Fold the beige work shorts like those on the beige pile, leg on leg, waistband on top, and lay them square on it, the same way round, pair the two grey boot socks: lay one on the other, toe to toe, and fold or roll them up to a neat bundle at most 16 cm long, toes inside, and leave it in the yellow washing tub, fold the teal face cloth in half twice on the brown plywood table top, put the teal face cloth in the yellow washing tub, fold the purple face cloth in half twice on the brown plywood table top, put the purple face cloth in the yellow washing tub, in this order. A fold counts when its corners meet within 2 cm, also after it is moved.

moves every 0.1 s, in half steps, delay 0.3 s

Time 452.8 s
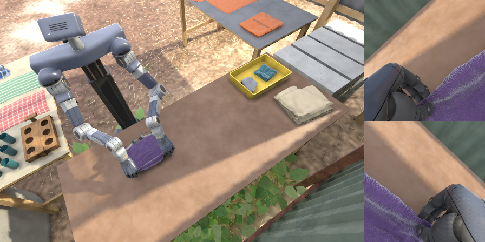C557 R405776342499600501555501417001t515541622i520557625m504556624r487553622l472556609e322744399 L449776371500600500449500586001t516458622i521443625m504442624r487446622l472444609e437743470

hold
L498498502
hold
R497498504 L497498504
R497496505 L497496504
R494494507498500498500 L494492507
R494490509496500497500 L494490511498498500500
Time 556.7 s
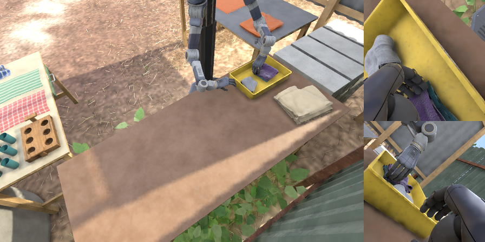C557 R565767493563578506572440535047t515516624i521578626m503578626r487579622l472580610e499736550 L632778545537592511578463550056t515489624i521418625m504417625r487417621l472415610e640732625

L500488502
L500488502
L500486502m499500500
L500484502m500501499
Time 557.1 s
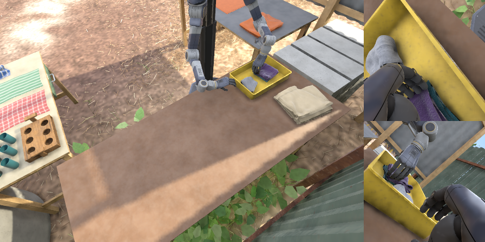C557 R565767493563578506572440535047t515516624i521578626m503578626r487579622l472580610e499736550 L632776545537592511578463550057t515489624i521418625m504416626r487417621l472415610e641731624

L500484502m500502499
L500482502500496502500
L500480502499494504500
L500480502498488508500
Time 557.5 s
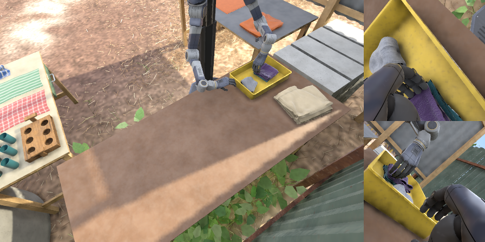C557 R565767493563578506572440535047t515516624i521578626m503578626r487579622l472580610e499736550 L632773545537592511578463550057t515489624i521418625m504417625r487417621l472415610e641731624

L499478504498482510500
L497476505497480512500
L495472505497480512500
L495470505497480512500
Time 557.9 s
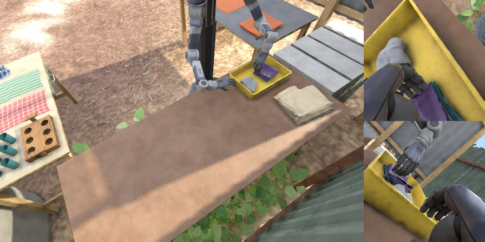C557 R565767493563578506572440535047t515516624i521578626m503578626r487579622l472580610e499736550 L632769545531594513575467558056t515489624i521418625m504418625r487417621l472415610e641731624

L492468506495480511500
L492468506495480511500
L492468508497482512500
L492472506498486510500
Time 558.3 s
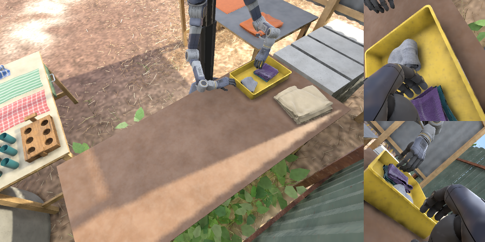C557 R565767493563578506572440535047t515516624i521578626m503578626r487579622l472580610e499736550 L630762546520597514568475569056t515489624i521418625m504418625r487417621l472415610e639732626

L493478505499488506500
L495484505499492504500
L497490503500494502500
hold
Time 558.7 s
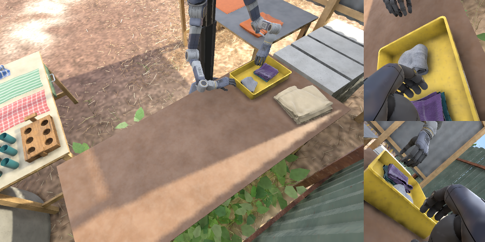C557 R565767493563578506572440535047t515516624i521578626m503578626r487579622l472580610e499736550 L628756547512598514561481577056t515489624i521418625m504418625r487417621l472415610e638733627

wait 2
L499500504
L499502504498502498500
L501504506497504495500
L501506506496506491500
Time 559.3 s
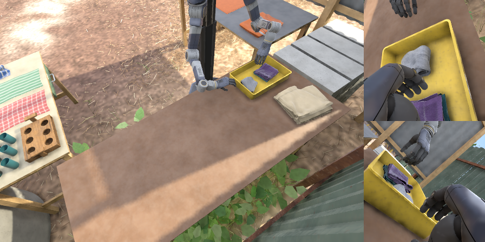C557 R565767493563578506572440535047t515516624i521578626m503578626r487579622l472580610e499736550 L628755547510598515559482579056t515489624i521418625m504418625r487417621l472415610e637733627

L498510508496508489500
L500512510495508487500
L500514510494510482500e488506518
L500514510492512482500
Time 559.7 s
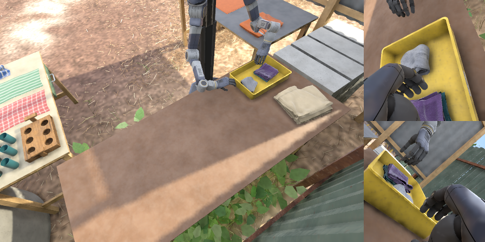C557 R565767493563578506572440535047t515516624i521578626m503578626r487579622l472580610e499736550 L628757548516598512561481577056t515489624i521418625m504418625r487417621l472415610e635734629

L499516512494512482500
L500516510494510482500
L500516510494510482500
L500516510492510482500
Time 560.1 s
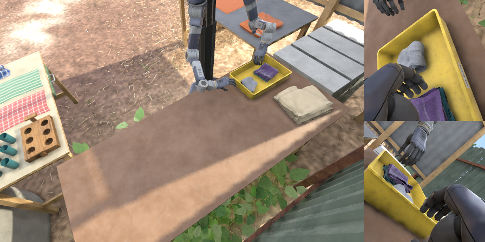C557 R565767493563578506572440535047t515516624i521578626m503578626r487579622l472580610e499736550 L629759549527596507563477574056t515489624i521418625m504418625r487417621l472415610e632736632

L500516508492512480500
L498516508494512480500
L498516508494510482500
L499516506494510482500
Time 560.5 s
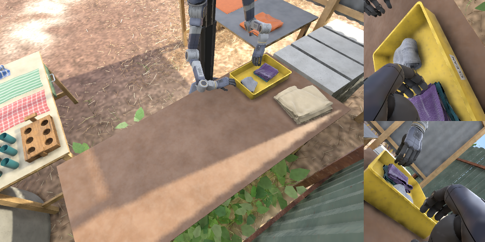C557 R565767493563578506572440535047t515516624i521578626m503578626r487579622l472580610e499736550 L629763551542591498566471570056t515489624i521418625m504418625r487417621l472415610e622739638

L499516504495508487500
L501518504497504493500
L501518504498502498500
L499518504498502498500
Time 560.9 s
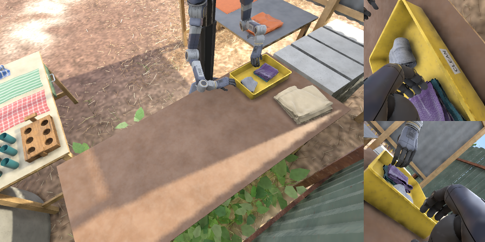C557 R565767493563578506572440535047t515516624i521578626m503578626r487579622l472580610e499736550 L629766551552585491567465566056t515489624i521418625m504418625r487417621l472415610e618740642

L499520504498502498500
L500518502498502498500
L500516502498502498500
L500512502498502498500
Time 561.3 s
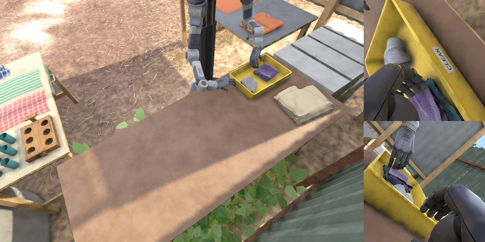C557 R565767493563578506572440535047t515516624i521578626m503578626r487579622l472580610e499736550 L630770551556582489567464565056t515489624i521418625m504418625r487417621l472415610e622738645

L500508502
L500504500498500498500
L500504500
L502502498
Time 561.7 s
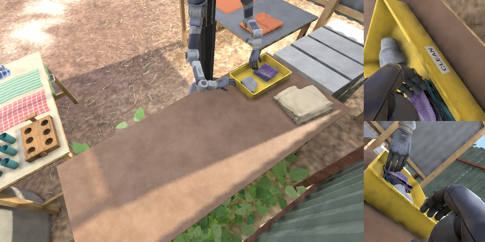C557 R565767493563578506572440535047t515516624i521578626m503578626r487579622l472580610e499736550 L630774551557581487567463564056t515489624i521418625m504418625r487417621l472415610e624737647

L505500497
L503500497
L503500497
L503500497e485506493
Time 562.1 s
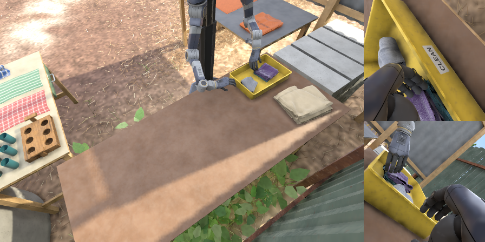C557 R565767493563578506572440535047t515516624i521578626m503578626r487579622l472580610e499736550 L630775551558580487567463564056t515489624i521418625m504418625r487417621l472415610e624737647

L502500498
L504498499
L505498497
L503500497
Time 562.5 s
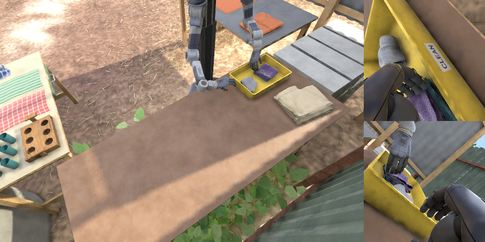C557 R565767493563578506572440535047t515516624i521578626m503578626r487579622l472580610e499736550 L631775549558580487567463564056t515489624i521418625m504418625r487417621l472415610e622738646

L503500497
L503498497
L502498498
L502500498
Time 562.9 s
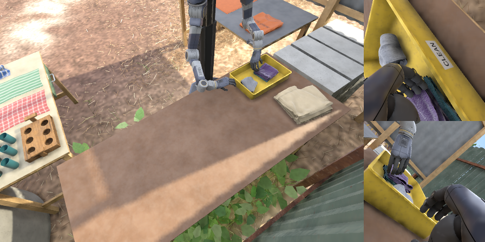C557 R565767493563578506572440535047t515516624i521578626m503578626r487579622l472580610e499736550 L632775549558580487567463564056t515489624i521418625m504418625r487417621l472415610e621738645

L503500497
L503498497
L505498497
L505500497
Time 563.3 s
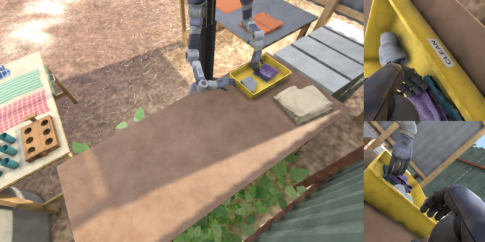C557 R565767493563578506572440535047t515516624i521578626m503578626r487579622l472580610e499736550 L633775547558580487567463564056t515489624i521418625m504418625r487417621l472415610e620739643

L502500498
L502498498
L502498498
L502500498
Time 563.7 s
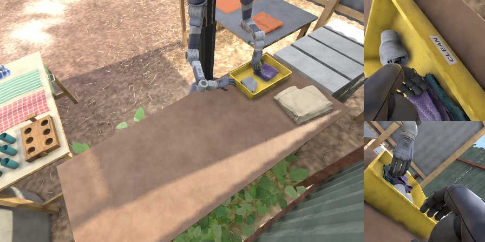C557 R565767493563578506572440535047t515516624i521578626m503578626r487579622l472580610e499736550 L634775546558580487567463564056t515489624i521418625m504418625r487417621l472415610e619739642

hold
hold
hold
hold
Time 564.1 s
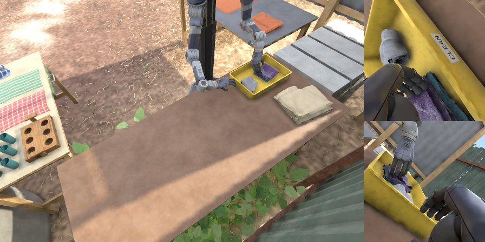C557 R565767493563578506572440535047t515516624i521578626m503578626r487579622l472580610e499736550 L634775546558580487567463564056t515489624i521418625m504418625r487417621l472415610e618739641

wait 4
L500498502
L500496502
L500494502
L500494502
L499492504
L499490504
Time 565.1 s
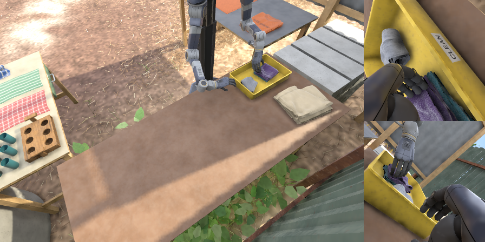C557 R565767493563578506572440535047t515516624i521578626m503578626r487579622l472580610e499736550 L634774545558580487567463564056t515489624i521418625m504418625r487417621l472415610e618739641

L502490502
L500490502
L500490502
L502488502
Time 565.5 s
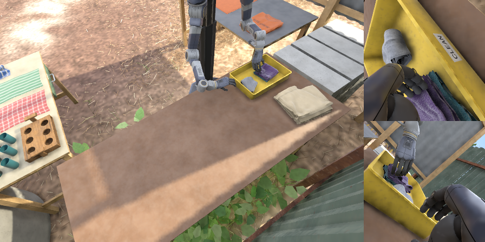C557 R565767493563578506572440535047t515516624i521578626m503578626r487579622l472580610e499736550 L634772545558580487567463564056t515489624i521418625m504418625r487417621l472415610e619740640

L500488502
L500488502502500502500
L500486502504494511500
L500484502506490518500
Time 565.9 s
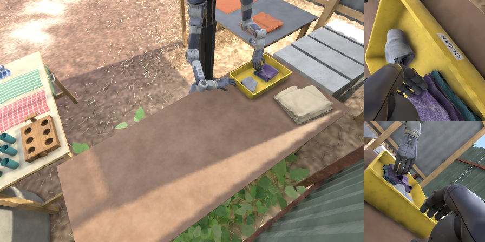C557 R565767493563578506572440535047t515516624i521578626m503578626r487579622l472580610e499736550 L634770545558580487567463564056t515489624i521418625m504418625r487417621l472415610e619740639

L500484502508488520500
L498482502508488520500
L495480503506488520500
L493478503506488520500
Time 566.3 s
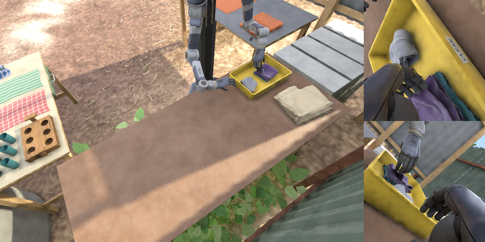C557 R565767493563578506572440535047t515516624i521578626m503578626r487579622l472580610e499736550 L634767546549587493567467567056t515489624i521418625m504418625r487417621l472415610e624739636

L491478502508488520500
L491478502508488520500
L491478502506488520500
L491476504506488520500
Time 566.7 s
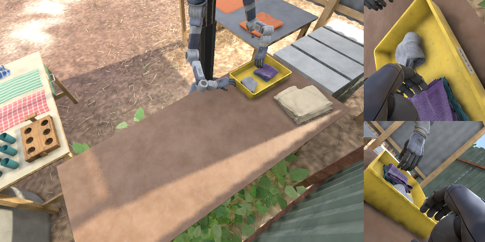C557 R565767493563578506572440535047t515516624i521578626m503578626r487579622l472580610e499736550 L632764546537593501565473571056t515489624i521418625m504418625r487417621l472415610e629737633

L491478504506490520500
L491480504506490518500
L493482503505492513500
L493486503504494511500
